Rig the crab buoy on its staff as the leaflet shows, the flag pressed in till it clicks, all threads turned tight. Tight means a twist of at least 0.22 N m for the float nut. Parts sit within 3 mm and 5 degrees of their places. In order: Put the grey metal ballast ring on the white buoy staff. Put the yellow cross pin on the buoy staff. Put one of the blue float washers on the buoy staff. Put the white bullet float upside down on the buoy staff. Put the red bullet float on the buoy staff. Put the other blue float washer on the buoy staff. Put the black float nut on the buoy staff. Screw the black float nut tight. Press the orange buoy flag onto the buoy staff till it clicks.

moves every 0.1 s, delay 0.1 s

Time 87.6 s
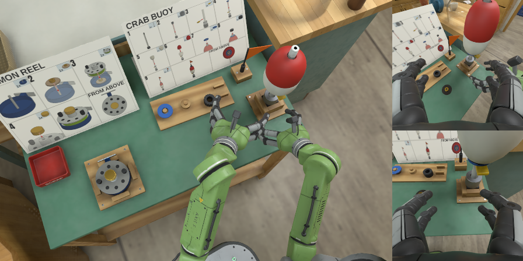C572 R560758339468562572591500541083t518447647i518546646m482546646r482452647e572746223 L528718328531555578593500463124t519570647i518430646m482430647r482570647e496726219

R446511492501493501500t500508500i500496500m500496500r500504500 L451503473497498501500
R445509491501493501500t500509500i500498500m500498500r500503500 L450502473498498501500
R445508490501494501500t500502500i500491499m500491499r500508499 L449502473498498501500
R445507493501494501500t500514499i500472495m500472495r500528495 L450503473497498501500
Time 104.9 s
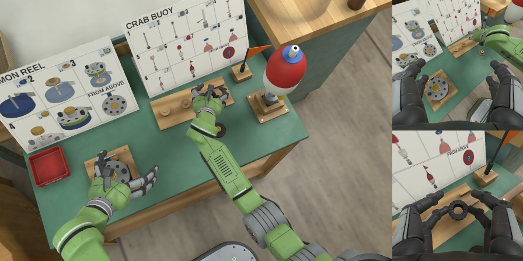C572 R518766373513560579599500484050t518467646i518533647m482527647r482474646e551731258 L461712294522564574596500472124t519570647i518430646m482430647r482570647e477720194

R500483499e500485500 L501484499e500485501
R500484499e500485500 L500485499e500485501
R501485499e500485500 L500485499e499485501
R500485499e500485500 L500485499e500485501
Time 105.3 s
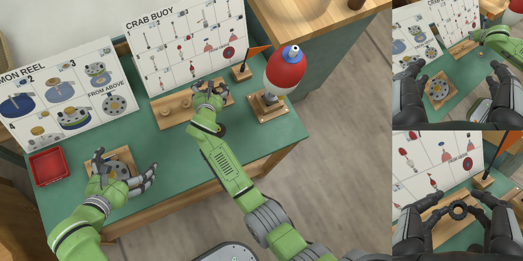C572 R518760373513560579599500484050t518467646i518533647m482527647r482474646e551725258 L461707294522564574596500472124t519570647i518430646m482430647r482570647e477714194

R500485499e500485500 L501485499e500485501
R500484499e500485500 L501485499e500485501
R501484499e500485500 L501485499e500485501
R501485499e500485500 L500485498e500486501
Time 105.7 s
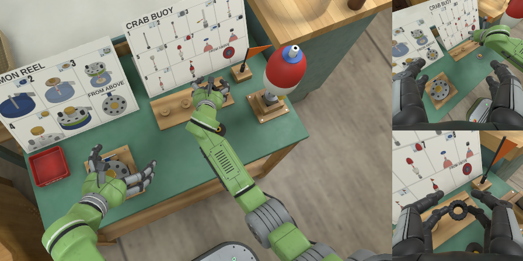C572 R518755373513560579599500484050t518467646i518533647m482527647r482474646e551719258 L461701294522564574596500472124t519570647i518430646m482430647r482570647e477708194

R501486499e500485501 L500485498e500486501
R500485499e500485500 L500485499e500485502
R500484499e500485500 L501484499e500485502
R500484500e500485500 L501484499e500485502
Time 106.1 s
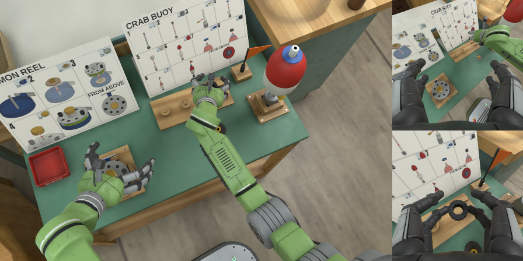C572 R517748373513560579599500484050t518467646i518533647m482527647r482474646e551713258 L461694294522564574596500472124t519570647i518430646m482430647r482570647e477702194

R501485499e500485500 L501486499e500486501
R501485499e500485501 L500486499e500485501
R500485499e500485500 L500485499e500485501
R500486499e500485500 L501486499e500486501
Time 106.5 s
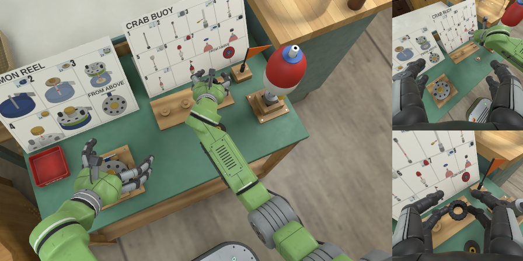C572 R518743373513560579599500484050t518467646i518533647m482527647r482474646e551707258 L461689294522564574596500472124t519570647i518430646m482430647r482570647e477696194

R500491499e500486500 L501491499e501489499
Re500491500 Le501494499
hold
hold
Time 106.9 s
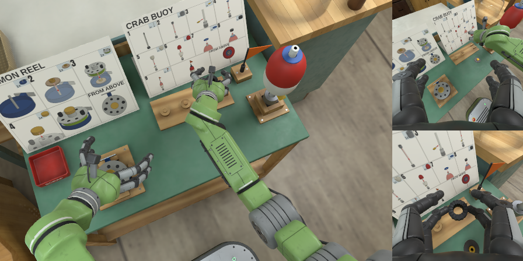C572 R518741373513560579599500484050t518467646i518533647m482527647r482474646e551703258 L461687294522564574596500472124t519570647i518430646m482430647r482570647e477693193

hold
hold
R509484495501499500500
R519469490501497500500
R526458486500496500500
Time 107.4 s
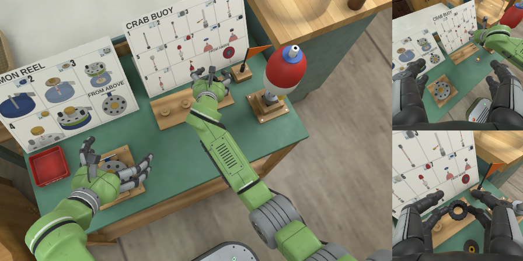C572 R519737372512559579599500485050t518467646i518533647m482527647r482474646e554704255 L461687294522564574596500472124t519570647i518430646m482430647r482570647e477693193

R529455485500496500500
R531453486500496500500
R531455487500496500500
R531455487500496500500
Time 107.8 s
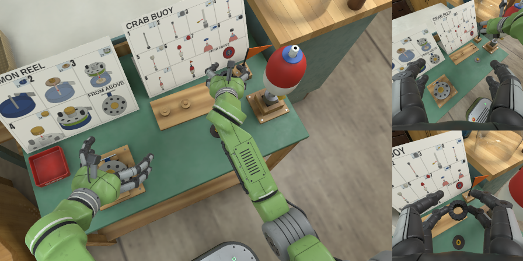C572 R531719366507559580600501491050t518467646i518533647m482527647r482474646e560704249 L461687294522564574596500472124t519570647i518430646m482430647r482570647e477693193

R532455487500496500500
R534455488500496499500
R536456490500495499500
R539458491499495500500
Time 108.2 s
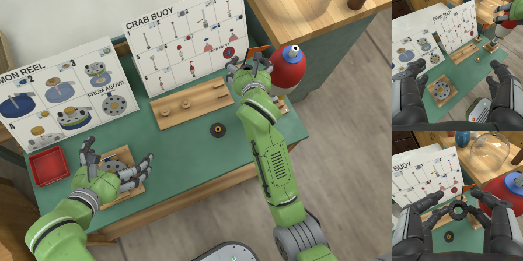C572 R544701361502559581600500497050t518467646i518533647m482526647r482474646e565701247 L461687294522564574596500472124t519570647i518430646m482430647r482570647e477693194

R542461492499494500500
R545466492500493500500
R546471492500492500500
R542479493500493500500
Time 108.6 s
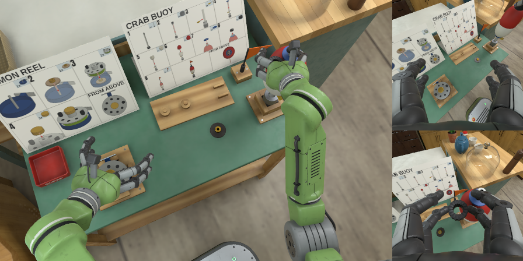C572 R563685358493559580600501508050t518467646i518533647m482526647r482474646e571697248 L461687294522564574596500472124t519570647i518430646m482430647r482570647e477693194

R534486495500494500500
R520493497500496500500
hold
hold
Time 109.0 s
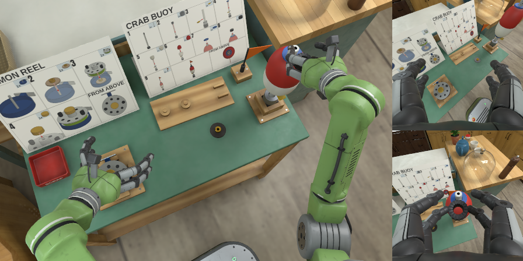C572 R573681357488559580599501515050t518467646i518533647m482526647r482474646e575695249 L461687294522564574596500472124t519570647i518430646m482430647r482570647e477693194

hold
R500499498
hold
R500499506
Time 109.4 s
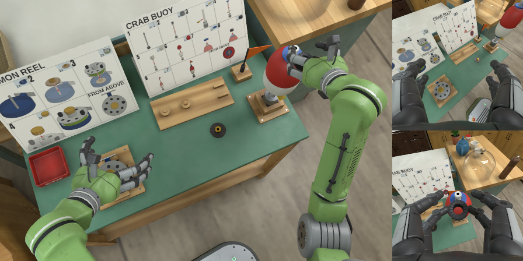C572 R572681357488559579599501514050t518467646i518533647m482526647r482474646e575695249 L461687294522564574596500472124t519570647i518430646m482430647r482570647e477693194

R497499521
R495499531499500501500
R495500531
R497504523499500501500
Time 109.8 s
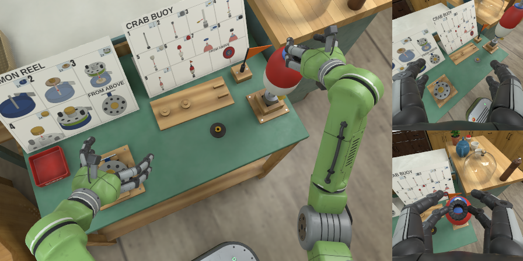C572 R571681366488560579599502514050t518467646i518533647m482526647r482474646e575692258 L461687294522564574596500472124t519570647i518430646m482430647r482570647e477693194

R498508511
R499510502
R500511497
R500511497
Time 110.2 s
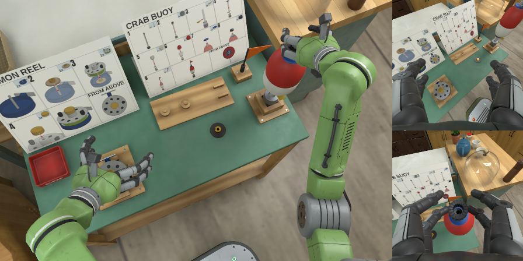C572 R571686371487561578599502514050t518467646i518533647m482526647r482474646e575693259 L461687294522564574596500472124t519570647i518430646m482430647r482570647e477693193

R500511499
R500508500
R500504499
hold
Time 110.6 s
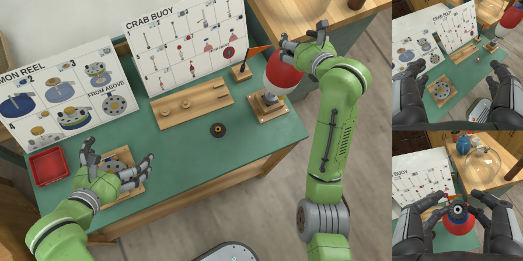C572 R571689371487561579599502514050t518467646i518533647m482526647r482474647e574694257 L461687294522564574596500472124t519570647i518430646m482430647r482570647e477693194

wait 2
Rm500490498r500510498
Rm500499500r500501500
Rt500499500i500501500m500501500r500499500
Rt500498500i500502500m500502500r500499500
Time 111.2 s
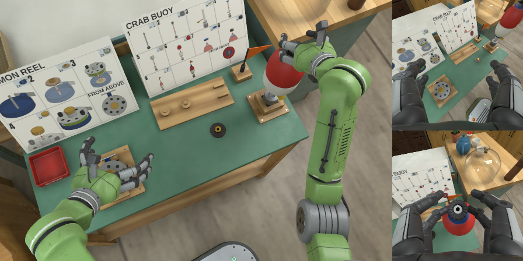C572 R571689371487561579599502514050t518467646i518533647m482527647r482473647e574694257 L461687294522564574596500472124t519570647i518430646m482430647r482570647e477693194

R500500499t500497500i500503500m500502500r500499500
Ri500503500m500502500r500498500
Rt500499500i500501500
Rt500501500
R500499499497497500500i500499500m500505499r500495499
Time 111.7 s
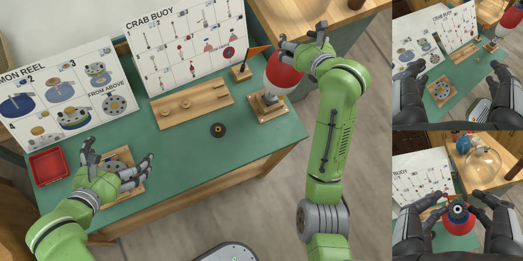C572 R571690371487561578599502514055t518464646i518536647m482530647r482470647e574694257 L461687294522564574596500472124t519570647i518430646m482430647r482570647e477693194

R500500499490492498500m500506499
R501500499484487496500
R501501499480483494500m500502500r500498500
R501501500478482492500
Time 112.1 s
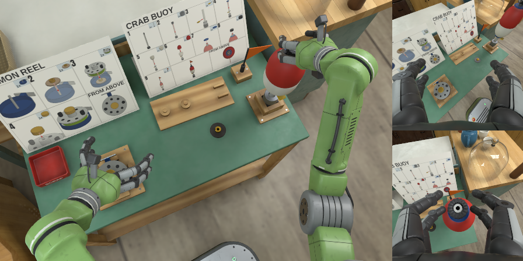C572 R570691370480573566596502527054t518465646i518535647m482535646r482466646e577686267 L461687294522564574596500472124t519570647i518430646m482430647r482570647e477693194

R500500500478482490500
R500500499478481489500
R499500498479481487500
R499500498480482486500
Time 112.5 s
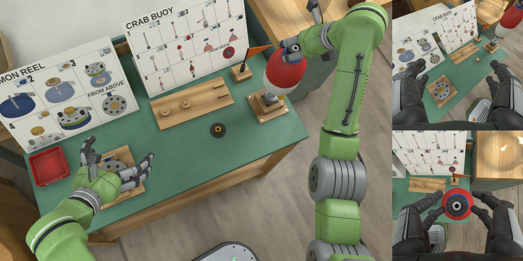C572 R571693370480593530584501554054t518465646i518535647m482535647r482465646e577668282 L461687294522564574596500472124t519570647i518430646m482430647r482570647e477693194

R499499498482482485500
R499499498484480485500
R499499498488476486500
R499499498493468489500
